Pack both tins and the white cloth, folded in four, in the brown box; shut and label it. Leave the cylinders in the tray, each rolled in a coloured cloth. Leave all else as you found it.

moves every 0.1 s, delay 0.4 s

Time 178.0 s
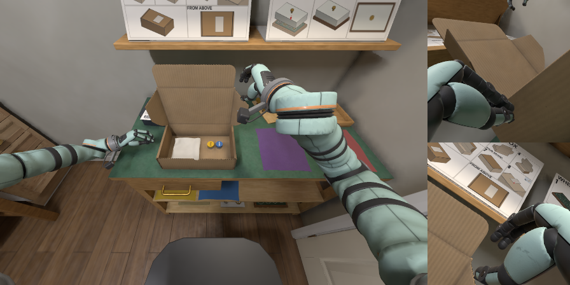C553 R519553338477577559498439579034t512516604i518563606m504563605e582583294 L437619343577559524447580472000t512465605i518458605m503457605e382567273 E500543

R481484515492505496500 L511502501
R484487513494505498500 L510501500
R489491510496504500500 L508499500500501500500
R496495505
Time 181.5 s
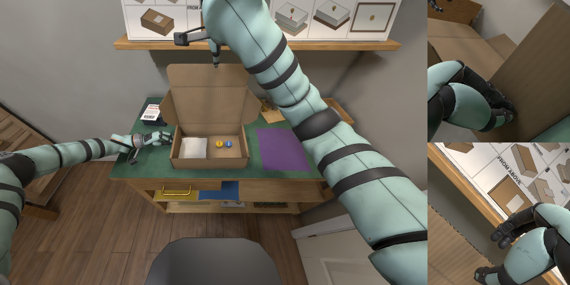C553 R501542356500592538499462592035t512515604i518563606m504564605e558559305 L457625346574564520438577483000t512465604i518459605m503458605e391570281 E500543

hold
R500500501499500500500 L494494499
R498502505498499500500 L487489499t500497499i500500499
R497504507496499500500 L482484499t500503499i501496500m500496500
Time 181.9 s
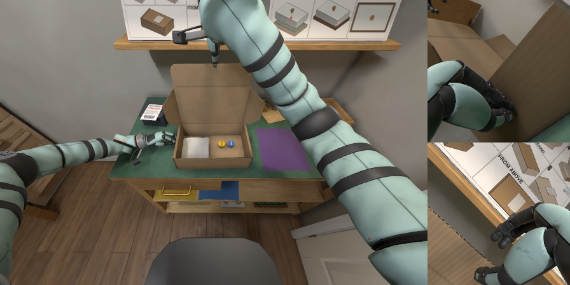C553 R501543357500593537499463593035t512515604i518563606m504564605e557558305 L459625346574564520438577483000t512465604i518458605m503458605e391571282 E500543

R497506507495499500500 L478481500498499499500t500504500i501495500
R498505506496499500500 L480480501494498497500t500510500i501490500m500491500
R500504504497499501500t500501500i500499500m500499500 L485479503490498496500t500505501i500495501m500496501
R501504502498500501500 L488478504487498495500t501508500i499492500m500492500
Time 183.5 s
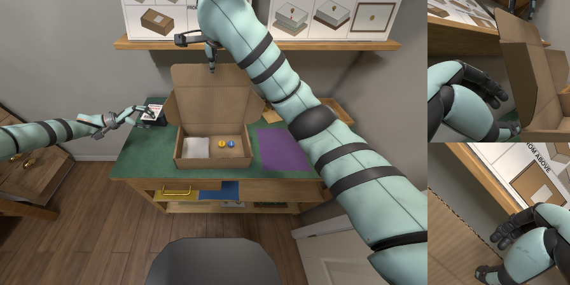C553 R499551364500597524497476597031t513517604i518561605m504561605e555558305 L439597352584554497457564436029t512481604i518440605m503440605e384552278 E500543

R501500499i500499500 L510486506485498503500m500498500
R502500499499500501500 L510487505486497503500t500504500i499497500m500497500
R502500499t500501500 L510487505486497502500
R501501499 L511487506485498502500t500503500i500497500m500497500
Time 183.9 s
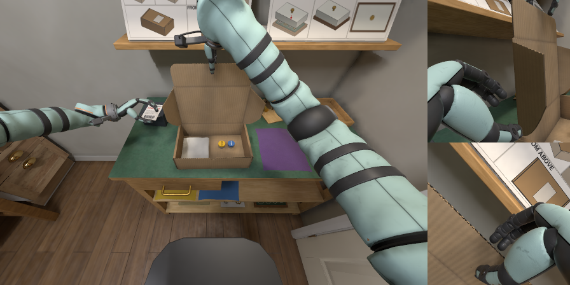C553 R499552364500597523497477597030t513518605i518560605m504560605e555558305 L443592354583554488458546421036t512485604i518436605m503436605e386544280 E500543

R501501500 L511487506485498503500
R501500500499500500500m500499500 L509488505486498503500t500503500i500497500m500497500
R501500499 L509489504487498502500
L507490503490498502500i500498500m500498500
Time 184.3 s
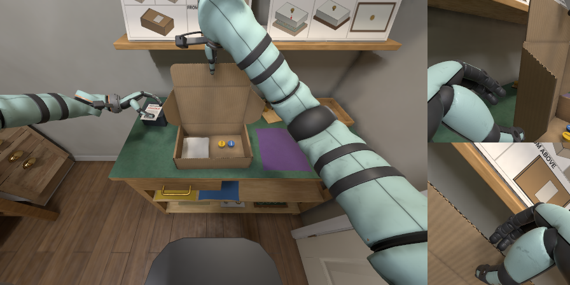C553 R499553364499598522498478598029t513518605i518559605m504560605e555559305 L447587357582553478460525412043t513489604i517433605m503433605e390537284 E500543

L505493502494499502500
L503495500497499501500
hold
hold
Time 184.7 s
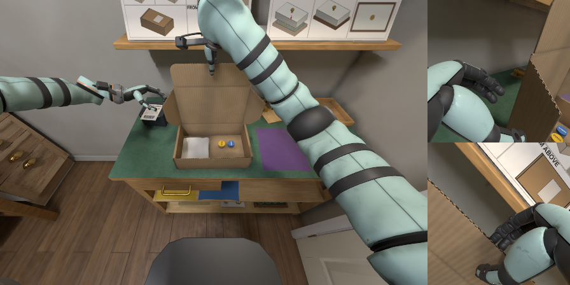C553 R499554365499598521498479598028t513519605i518559605m504560605e555559305 L451583360581550469462504407048t512491604i518430605m503430605e395532286 E500543

hold
hold
Rt500503500i500497500m500497500
Rt500505500i500494500m500495500
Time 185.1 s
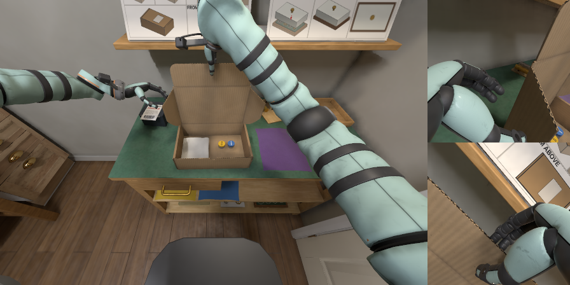C553 R499554365499598521497479598028t513519605i518559605m504559605e555559305 L451582360581550468463500407050t512492604i518429605m503430605e396531287 E500543

Rt500505500
Rt500505500i500494500m500495500
Rt500504500i500494500m500495500
Rt500504500i500494500m500495500
Rt500504500i500494500m500495500
Rt500505500i500494500m500495500
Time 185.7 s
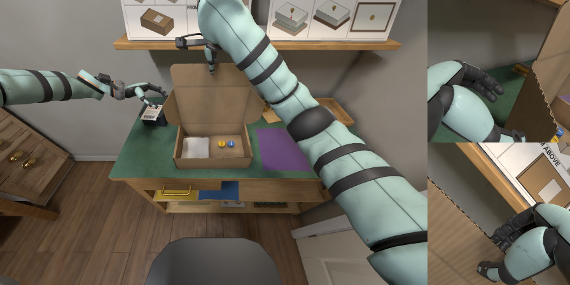C553 R499554365499598521497479598018t513524605i518554606m504554605e555559305 L451582360581550468463500407050t512492604i518429605m503430605e396531287 E500543

Rt500505500i500494500m500495500
Rt499505500i500495500m500495500
Rt499505500m500495500
Rt500501500i500497499m500499500
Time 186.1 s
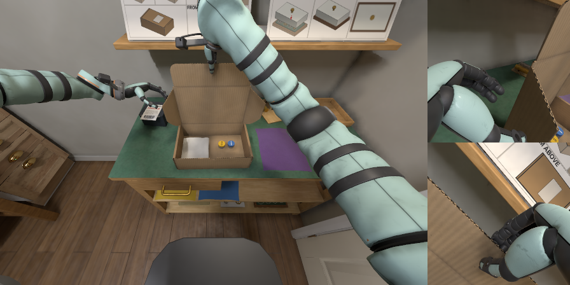C553 R499554365499598521497479598007t513528605i518547606m504549605e555559305 L451582360581550468463500407050t512492604i518429605m503430605e396531287 E500543

Rt501510496i499491497m500498498
Rt502519491i498486494m500495496
Rt503524488i498483492m500493496
hold
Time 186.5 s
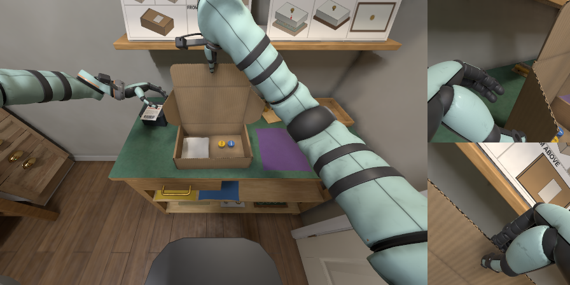C553 R499554365499598521497479598000t513531605i518543606m504544606e555559305 L451582360581550468463500407050t512492604i518429605m503430605e396531287 E500543

R502498497503500500500i498483492m501493497
R502499495507500500500
R501499494510500500500
R501499493512500500500
R501499492513500501500
R501500492514500501500
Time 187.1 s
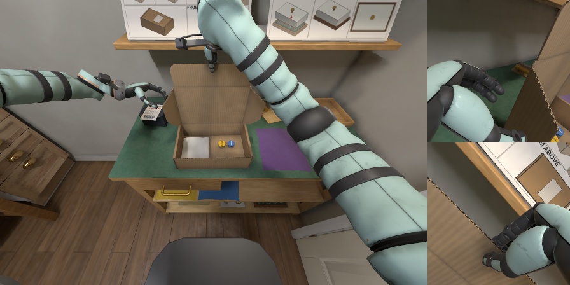C553 R499554364499597524498476597000t513533604i517543606m504544605e556560305 L451582360581550468463500407050t512492604i518429605m503430605e396531287 E500543

R501500493514500500500
R501501492514500500500
R502502491514500500500
R502502490514500500500e514507497
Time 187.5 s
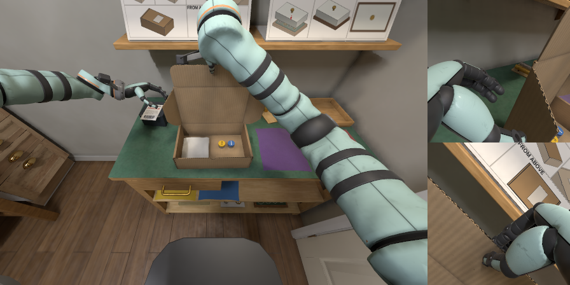C553 R499554362499591542498458591000t513533604i517543606m504543605e560566304 L451582360581550468463500407050t512492604i518429605m503430605e396531287 E500543

R501503490514500501500
R501504491514500501500
R501506491514500500500
R501508490514500500500
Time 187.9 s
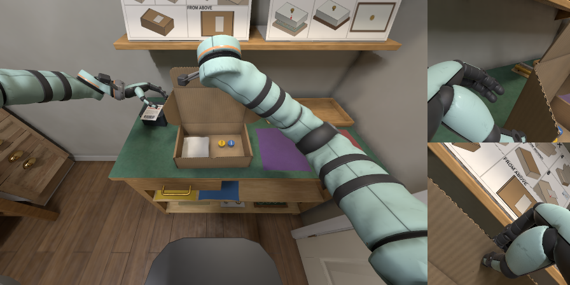C553 R499554360499580560498440580000t513532604i517543606m504543605e565570303 L451582360581550468463500407050t512492604i518429605m503430605e396531287 E500543

R501510491514500500500
R501510492514500500500
R501512493514500500500t503522490i498481491e511505497
R501514493514500500500 L501499500
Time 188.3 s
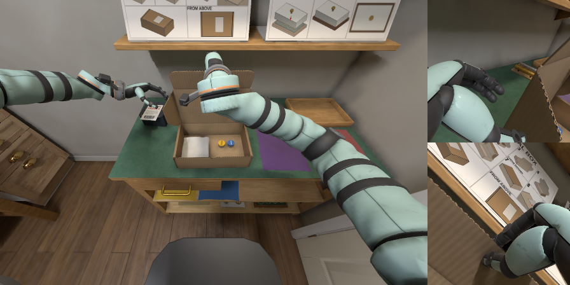C553 R499556356498566575499425566000t513533604i517544606m504543605e569575301 L451582360581550468463500407050t512492604i518429605m503430605e396531287 E500543

R501514494513500500500
R500515494513500500500
R500515495513500500500
R500516497512500500500
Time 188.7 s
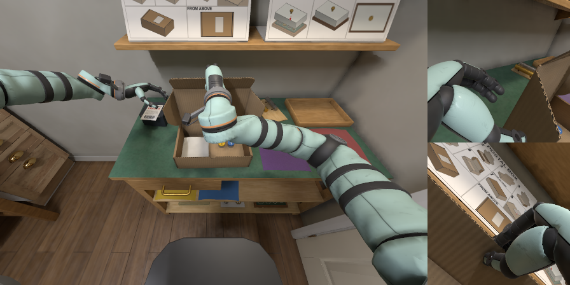C553 R499559352498549587499413549000t513534603i518544606m504544605e573578300 L451582360581550468463500407050t512492604i518429605m503430605e396531288 E500543

R500516498511500500500
R500516499511500500500
R500516500511499500500e500504498
R500515501510499500500e499503499
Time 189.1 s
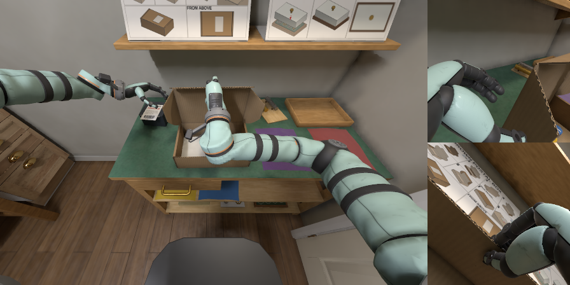C553 R499564350498530595500405530000t513534603i519543606m504544605e575582297 L451581360580550468463500407050t512492604i518429605m503430605e396531288 E500543

R500514502509500500500e496505498
R500513503509500500500
R500510503507500500500
R500508502504500500500
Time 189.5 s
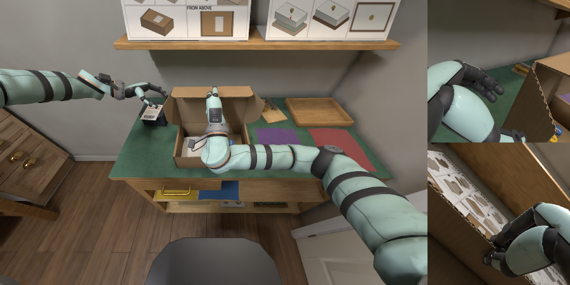C553 R499570349497513599500401513000t513533604i519543606m504544605e575584296 L451581360580550468463500407050t512492604i518429605m503430605e396531287 E500543

Rt504523490
hold
hold
R500499499500500500500
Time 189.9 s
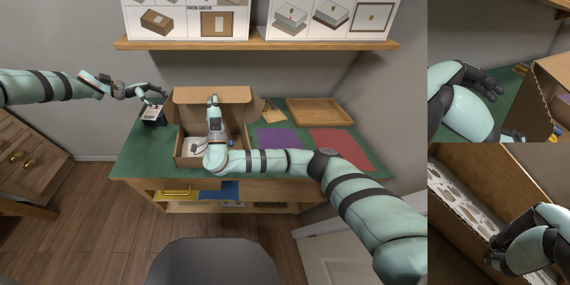C553 R499574350497500600500400500000t513533604i519543606m504544605e574587295 L451582360581550468463500407050t512492604i518429605m503430605e396531287 E500543

hold
hold
hold
Rt502515494i498489495m500496498
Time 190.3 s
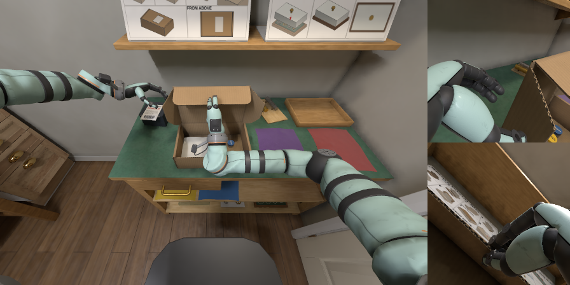C553 R499574350497499600501400499000t513533604i519543606m504543605e574587295 L451582360580550468463500407050t512492604i518429605m503430605e396531287 E500543

Rt500503499i500498499m500499499
R500500501t500499500i500501500m500501500
Rt500499500i500501500m500502500
Rt500498500i500502500m500502500
Rt500497500i500502500m500502500
Rt500493500i499509499m500507500
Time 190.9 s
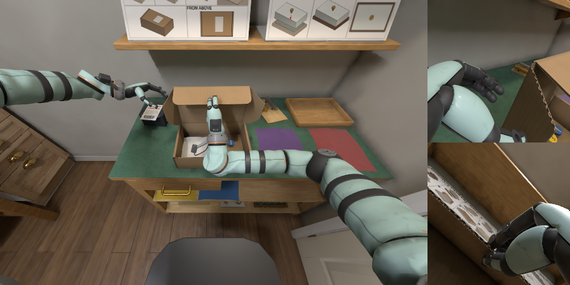C553 R499574349497499600501400499000t513532605i520544606m504544605e574587295 L451582360580550468463500407050t512492604i518429605m503430605e396531287 E500543

Rt500488500i500515499m500514500
Rt500484500i498521497m499520499
Rt500482500i497524496m499524498
Rt500481500i497526495m499523497
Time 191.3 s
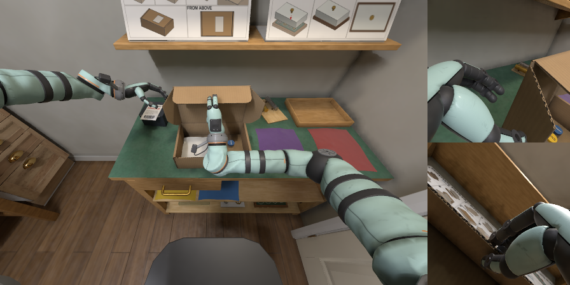C553 R499574349497499600501400499008t513529605i520549606m504549605e574587295 L451582360581550468463500407050t512492604i518429605m503430605e396531287 E500543

Rt500485500i496522495m499522496
Rt500491500i498515497m499515497
Ri500499502m499507499
Ri501492505m500493503
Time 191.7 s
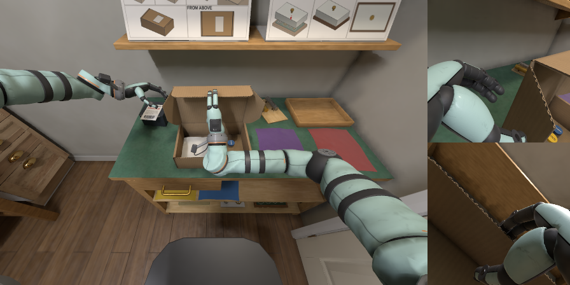C553 R499574350497499600500400499054t513510605i517576603m504576604e574587295 L451582360581550468463500407050t512492604i518429605m503430605e396531287 E500543

Ri501488505m501489504
Ri501488504m501489503
Ri501489503
Ri502491502
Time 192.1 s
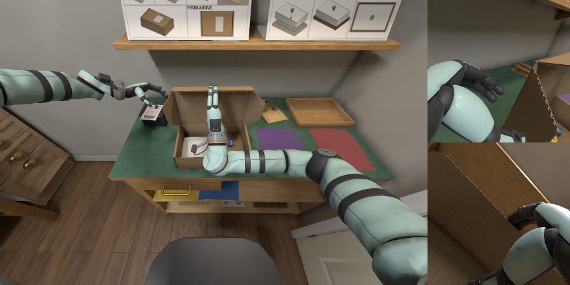C553 R499574350497499600500400499075t513501605i516587602m503588602e574587295 L451582360581550468463500407050t512492604i518429605m503430605e396531287 E500543

hold
R501499499
Ri501496500
R501498498
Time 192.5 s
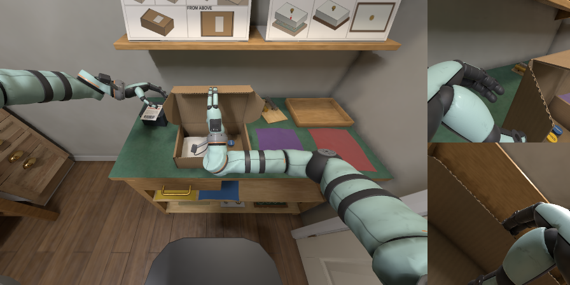C553 R499574350497499600501400499064t513501605i517577606m504578605e574587295 L451582360581550468463500407050t512492604i518429605m503430605e396531287 E500543

R500495492i501498499
R501492484499501500500
R503491477498500500500i500501499
R506492473498498501500t500501500i499500500m500499500
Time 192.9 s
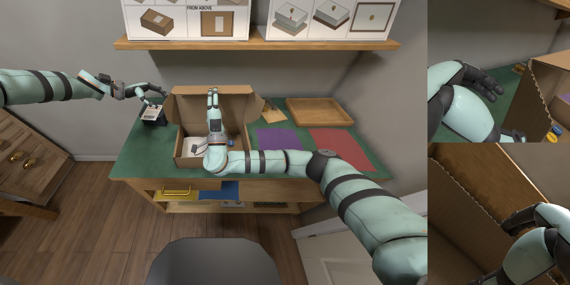C553 R499574349497500600501400500063t513501605i518574606m504578605e574587295 L451582360581550468463500407050t512492604i518429605m503430605e396531287 E500543

R511495477495496502500t500502500i499497500e515500496
R515497485492495503500t500507500i499495500m500497500
R519498492490493503500t500513500i500492500m500495500
R522499496489492504500t500500499i500502500m500498500
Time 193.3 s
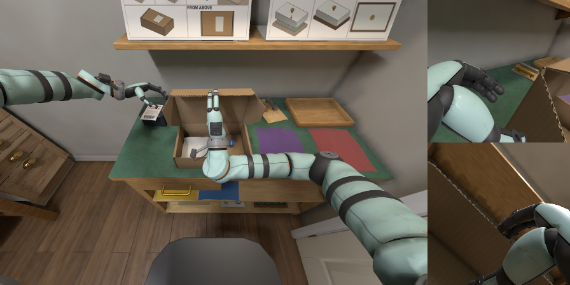C553 R500572340496503600501400503063t513501605i518575605m504577605e577589293 L451582360581550468463500407050t512492604i518429605m503430605e396531287 E500543

R522499496488492505500t500498499
R522499496488492504500t500496499i500505500m500499500e531486491
R522499496488492504500t500499500m500499500e532481490
R522499497488492504500t500502500m500500501e532480488
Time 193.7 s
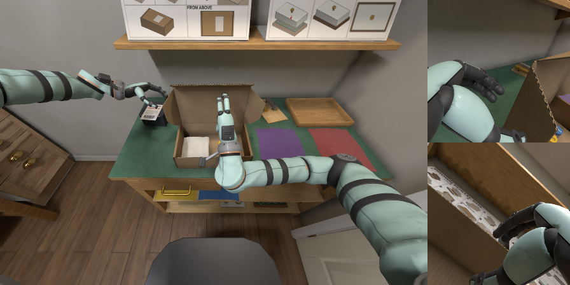C553 R507572336485517597504402518049t513510605i518568605m504574605e588586290 L451582360581550468463500407050t512492604i518429605m503430605e396531287 E500543

R521500496488492504500t500501500i500499500m500499500e532479486
R521500496488491504500t500502500i500498500m500498500e532476484
R521499498488491504500t500505500i500497500e531472483
R521500499488492504500t500501500i500498500e530470481
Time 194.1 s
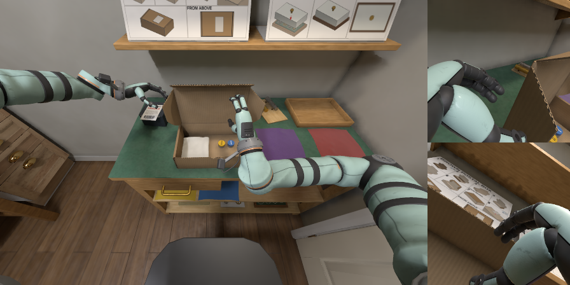C553 R516573335471534590507407537055t513506604i518573605m504573605e602579285 L451582360581550468463500407050t512492604i518429605m503430605e396531287 E500543

R521500500488492504500e527467479
R521500500488492504500
R521501501487492504500
R520501502487491504500
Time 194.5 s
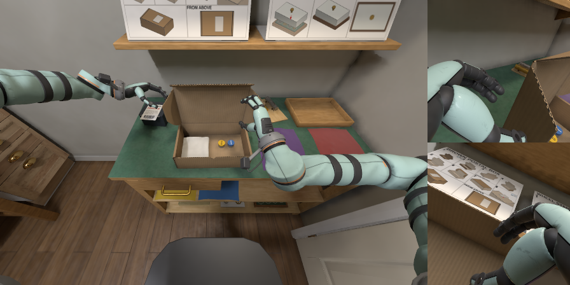C553 R525574333458547577506417555050t513509604i518571605m504572605e616567277 L451581360580550468463500407050t512492604i518429605m503430605e396531287 E500543

R520501503488491504500
R521501503488492504500
R521502503487492504500
R520502502487491504500
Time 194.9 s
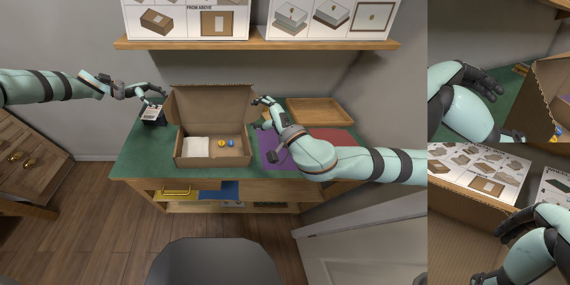C553 R534575334445558561503429570051t513508604i518571605m504571605e626553266 L451581360581550468463500407050t512492604i518429605m503430605e396531287 E500543

R520501502488491504500
R520501502488491504500
R520502503487491504500
R519502504487492504500
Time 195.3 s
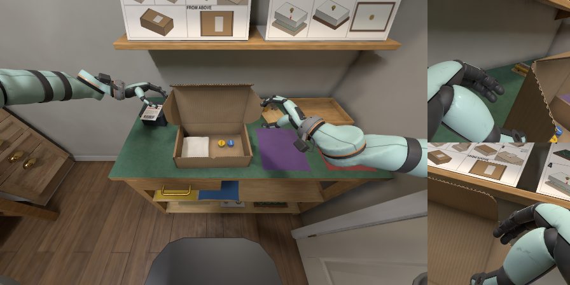C553 R542576335435564541497444583051t513508604i518571605m504571605e630544257 L451581360580550468463500407050t512492604i518429605m503430605e396531287 E500543

R518502506488492504500
R516503509488491504500
R514503513487491504500
R512502516487492504500
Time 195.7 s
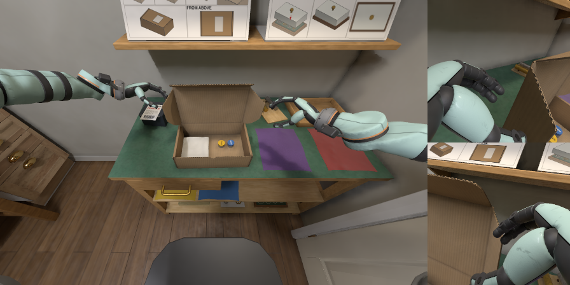C553 R551578336427565520489460591051t513508604i518571605m504571605e631540252 L451581360580550468463500407050t512492604i518429605m503430605e396531287 E500543

R510502518488492504500e491508523
R510502518488491503500e490512525
R510503518488491503500e487511528
R508502518488492504500
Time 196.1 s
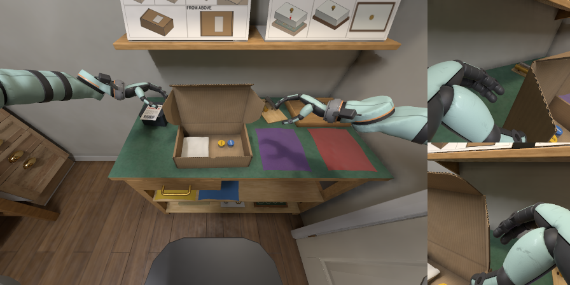C553 R557579342421561497479477595051t513508604i518571605m504571605e629539258 L451582360580550468463500407050t512492604i518429605m503430605e396531287 E500543

R503501519490494503500
R496501520493495502500
R486500520495497501500
R477499518
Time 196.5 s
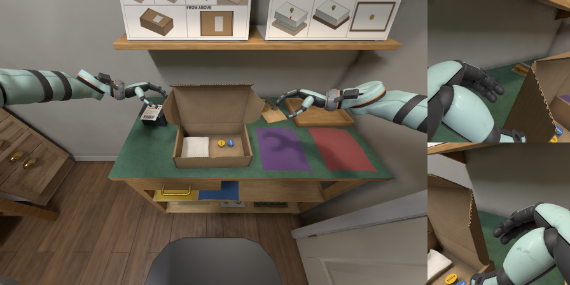C553 R562581350420554475466493594051t513508604i518571605m504571605e623544270 L451581360580550468463500407050t512492604i518429605m503430605e395531287 E500543

R472499513500500500500
R472498508
R477498504
R484498500
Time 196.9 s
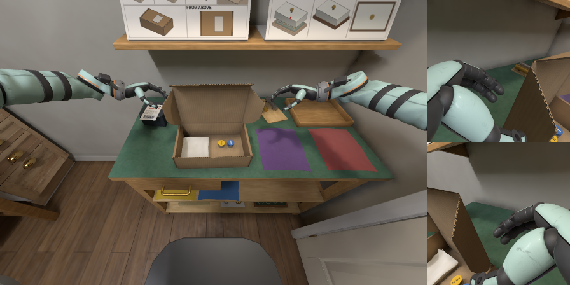C553 R556581358420550467461500592051t513508604i518571605m504571605e615547281 L451582360580550468463500407050t512492604i518429605m503430605e395531287 E500543

R492498499
hold
hold
hold
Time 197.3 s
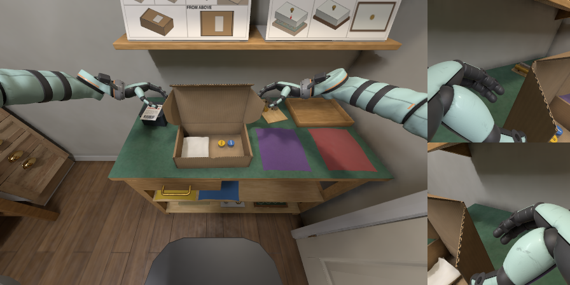C553 R547581361420550467461500592051t513508604i518571605m504571605e611547285 L451581360580550468463500407050t512492604i518429605m503430605e396531287 E500543

hold
hold
R499498498
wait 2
R499499499
R497499500 L503499499
R494498500 L506499499
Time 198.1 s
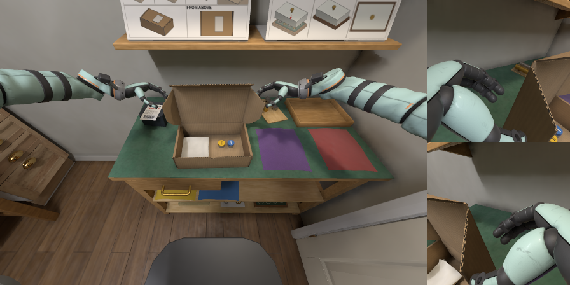C553 R546581361420550467462500592051t513508604i518571605m504571605e611547285 L451581360580550468463500407050t512492604i518429605m503430605e396531287 E500543

R491498501500499500500 L509498499500499500500
R489498501 L512498499
R488499501500499500500 L512498499500499500500
R487499500t499502500 L512498499
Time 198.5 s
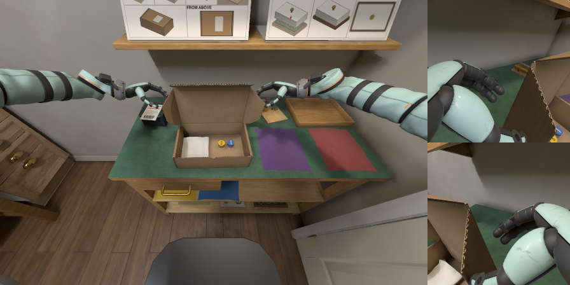C553 R544581362420550467462500592051t513507604i518571605m504571605e610547286 L452582360580550468463500407050t512492604i518429605m503430605e396531287 E500543

R487498500 L512498499
R487498499t499503501 L512498499
R487499498 L512498499
R487498497t501503501 L512498499
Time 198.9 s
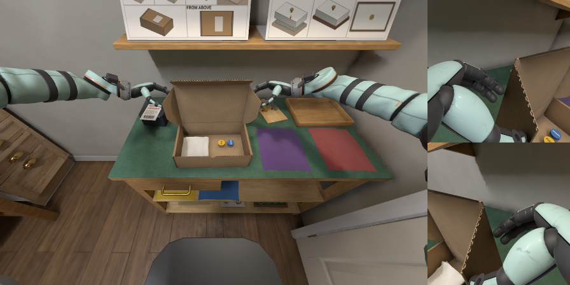C553 R539581363421550465460500592053t513506604i518571605m504571605e608548288 L458582360581550469465500406050t512492604i518429605m503430605e397530288 E500543

R488498498 L512498498
R489498498i500498500m500499500 L511499499500499500500
R491498498t502508500i500494500m500497500 L508499499t502499501
R493498498t502514498i500490499m500495499 L505499499
